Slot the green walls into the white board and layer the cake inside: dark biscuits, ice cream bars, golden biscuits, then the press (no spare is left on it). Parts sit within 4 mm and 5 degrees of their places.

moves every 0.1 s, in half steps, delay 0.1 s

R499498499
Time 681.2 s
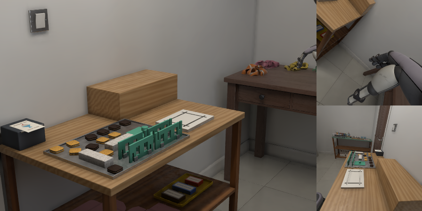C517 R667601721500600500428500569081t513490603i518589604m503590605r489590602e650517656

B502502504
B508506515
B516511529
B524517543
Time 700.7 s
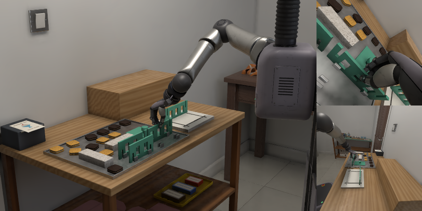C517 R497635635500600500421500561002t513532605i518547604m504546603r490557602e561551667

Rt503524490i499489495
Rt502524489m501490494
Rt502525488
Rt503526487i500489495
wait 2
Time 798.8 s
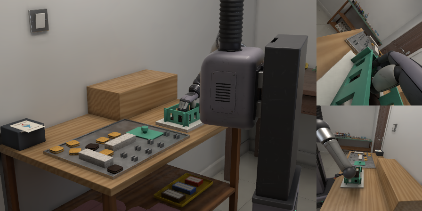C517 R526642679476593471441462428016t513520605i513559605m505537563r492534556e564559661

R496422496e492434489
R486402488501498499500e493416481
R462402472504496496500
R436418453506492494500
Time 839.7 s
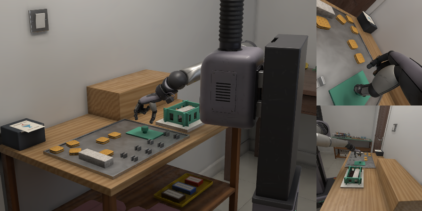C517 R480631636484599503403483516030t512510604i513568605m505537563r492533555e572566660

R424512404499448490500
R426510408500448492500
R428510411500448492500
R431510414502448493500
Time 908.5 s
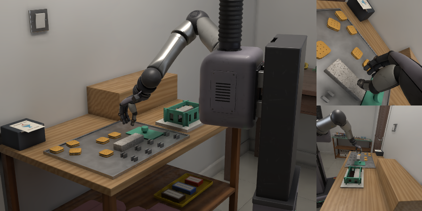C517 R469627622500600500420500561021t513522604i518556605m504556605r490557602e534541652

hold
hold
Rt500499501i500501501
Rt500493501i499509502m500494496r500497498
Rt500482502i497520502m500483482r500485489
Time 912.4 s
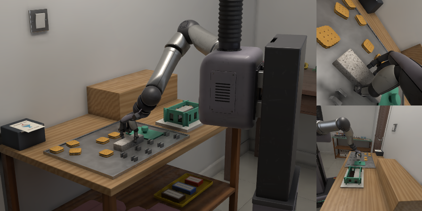C517 R469643622500600500420500560029t513510604i513567605m506537563r492534555e526550651

Rt500504500i500495500
Rt500501500i500498500
R501494501t500507499i500493499m500500498r500500499
R506472506t500513498i501488498m500500497r500500497
R515446516499500499500t501515498i502486497e551474512
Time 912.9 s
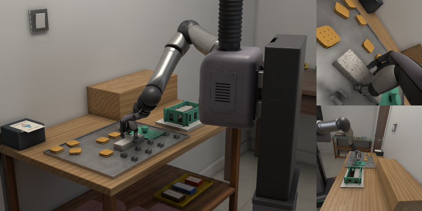C517 R469643623500600500420500560025t513512605i513564605m506537562r492534555e526550651

R536428538499500496500t501516498i502484497m500500497e591466523
R558424558497502494500m500500497r500500498e631474530
R579434580496502493500t501515497r500500498
R587448588493502493500m500500497r500500498
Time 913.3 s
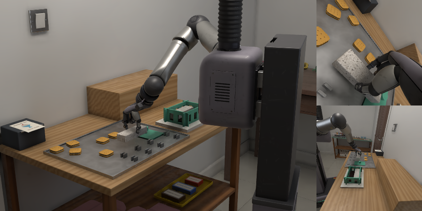C517 R473634628502600499420502560024t513514605i513563605m506537558r492534552e538545655

R579464577493500493500
R564478561494500494500m500500497r500500498
R549490542494498494500e592534495
R540494539e536450477
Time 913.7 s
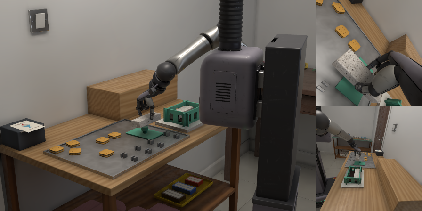C517 R486627641505600496421506561024t513514604i513563605m506537555r492534550e565550658

R544494546497500494500m500501498r500501498e484350449
R564488569496502493500e450294413
R584484591495504491500e436302392
R599480607493506490500e437344394
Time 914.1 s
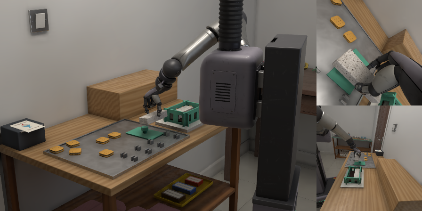C517 R493627648508600494420510560024t513514604i513563605m506538553r492535548e567536652

R606478614493506490500r500501499e440392411
R606478614493504490500
R604480611493502490500
R599484607495502491500
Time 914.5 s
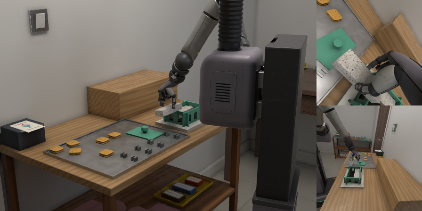C517 R509625666513599490423516561024t513514604i513563605m506538553r492536547e558515638

R594490598495502491500
R582498582495502491500
R566506567
R542506541497500494500
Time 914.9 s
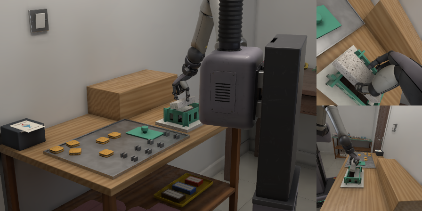C517 R524623682517598486424522562024t513514604i513563605m506538553r492536546e549514636

R522504520e488512511
Re490506504
hold
hold
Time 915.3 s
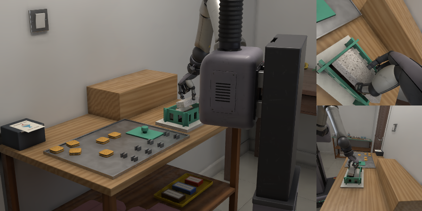C517 R529624687519597485425524561024t513514604i513563605m506538553r492536546e547516638

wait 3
R497498497
R496498498
hold
hold
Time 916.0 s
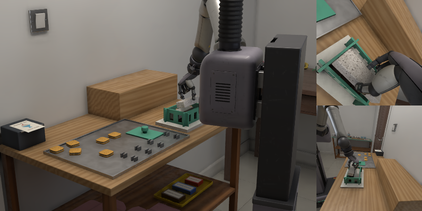C517 R529624687519597485425524561024t513514604i513563605m506538553r492536546e547516638

hold
hold
R501506499497500500500
R504516499
R504526499
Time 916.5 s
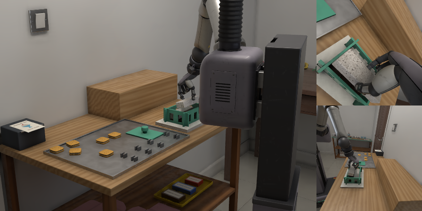C517 R529625687519597484425525561024t513514604i513563605m506538553r492536546e547517639

R501532499497500500500
R501530499
R502526496
R502522496
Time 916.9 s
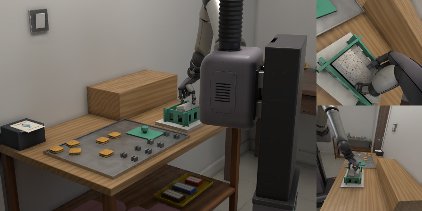C517 R529629687519597483425526561024t513514604i513563605m506538553r492536546e548519641

R502518496
hold
R500506497
hold
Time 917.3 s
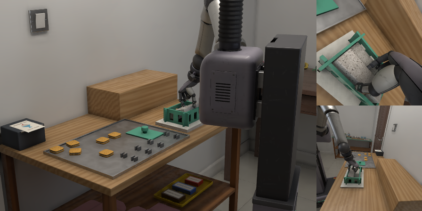C517 R529632687519597483425526561024t513514604i513563605m506538553r492536546e550522643

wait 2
Rt501511499i501488498
R500500500t500504500i500496500
Rt500499500i500501500
R500496497t500498500i500502500
R499478496t500497500i500503500
